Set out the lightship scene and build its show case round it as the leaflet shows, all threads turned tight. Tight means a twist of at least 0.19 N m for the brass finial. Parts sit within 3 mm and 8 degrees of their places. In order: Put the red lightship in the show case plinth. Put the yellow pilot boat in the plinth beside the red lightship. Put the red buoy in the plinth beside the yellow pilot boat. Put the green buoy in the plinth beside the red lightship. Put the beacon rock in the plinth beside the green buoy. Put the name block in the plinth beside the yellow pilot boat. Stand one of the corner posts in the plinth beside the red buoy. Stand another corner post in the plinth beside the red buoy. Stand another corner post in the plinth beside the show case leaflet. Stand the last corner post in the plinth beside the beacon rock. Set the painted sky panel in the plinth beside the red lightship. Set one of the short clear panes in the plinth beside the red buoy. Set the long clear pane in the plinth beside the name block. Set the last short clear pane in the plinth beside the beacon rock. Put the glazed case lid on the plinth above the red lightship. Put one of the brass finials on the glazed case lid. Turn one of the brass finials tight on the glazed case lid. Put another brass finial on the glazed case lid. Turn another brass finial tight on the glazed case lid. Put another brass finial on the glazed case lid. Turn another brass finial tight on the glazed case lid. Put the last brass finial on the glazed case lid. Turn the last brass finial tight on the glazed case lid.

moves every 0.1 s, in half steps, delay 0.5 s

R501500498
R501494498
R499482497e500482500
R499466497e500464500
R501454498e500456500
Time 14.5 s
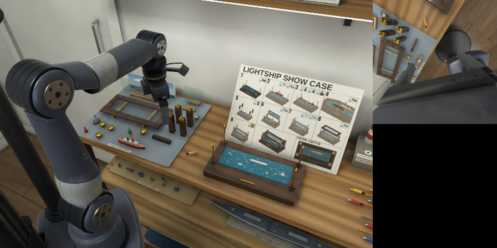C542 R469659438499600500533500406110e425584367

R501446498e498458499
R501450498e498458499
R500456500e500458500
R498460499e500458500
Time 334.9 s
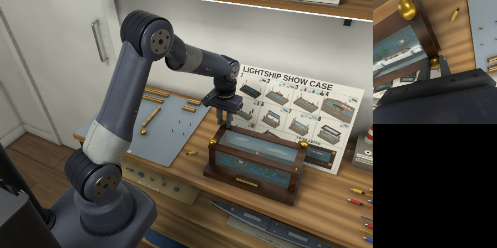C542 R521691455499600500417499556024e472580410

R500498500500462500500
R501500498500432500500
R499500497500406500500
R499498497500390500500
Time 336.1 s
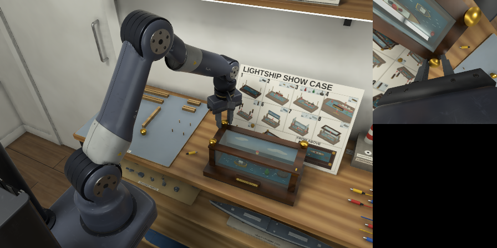C542 R521691455500600500415500447033e472581410

R501500498500384500500
R498500499500384500500
R498498499500384500500
R498498499500384500500
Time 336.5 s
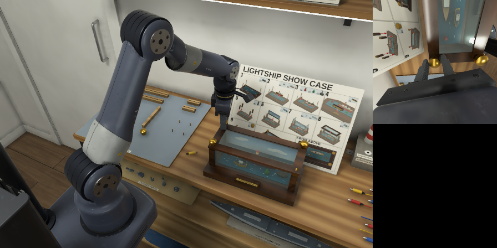C542 R521691455500600500487500401033e472580410

R499500497500384500500
R499500497500384500500
R501498498500384500500
R500498500500398500500
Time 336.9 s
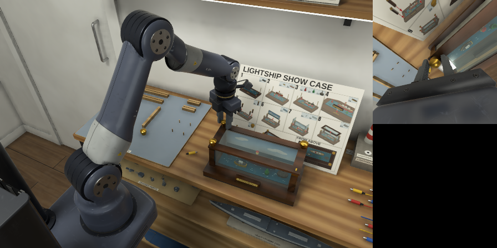C542 R521691455499600500559501420033e473581410

R498500499500424500500
R498500499500454500467
R499498497500480500500
hold
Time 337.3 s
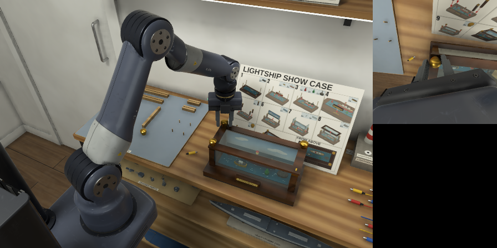C542 R521691455499600500600501506033e473581410

R499498497
R499498497500512500500
R499498497500532500500
R499498497500560500500
